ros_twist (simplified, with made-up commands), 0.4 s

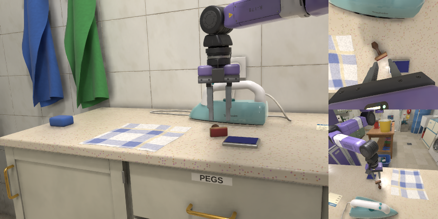R 467 -497 66, 0 1 -100, -98 -19 0, 35. Camera 269 273 239, 43 -89 -18, -90 -42 -6

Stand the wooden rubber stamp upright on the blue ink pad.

twist: {linear: {x: 0.052, y: -0.113, z: -0.008}, angular: {x: -0.01, y: 0.00, z: 0.52}}
gripper: {position: 0.048}
